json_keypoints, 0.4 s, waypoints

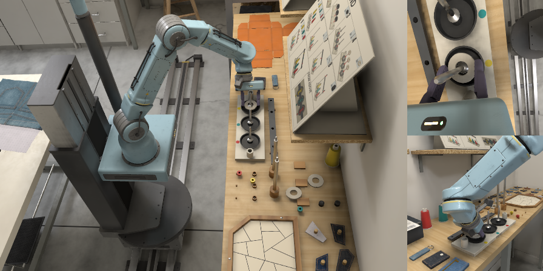R 503 129 47, 1 -60 -80, -100 -1 -1, 49. Base. Camera 535 -960 1169, -13 63 -77, 99 8 -10
{"arm": {"points": [500.9, 201.3, 142.8, 537.3, 130.0, 47.0, 468.0, 128.9, 46.5]}, "base": [0.0, 0.0, 0.000]}

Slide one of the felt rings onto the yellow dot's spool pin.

{"arm": {"points": [500.7, 201.6, 140.3, 543.6, 130.4, 44.5, 461.3, 129.1, 43.9]}, "base": [0.0, 0.1, 0.000]}
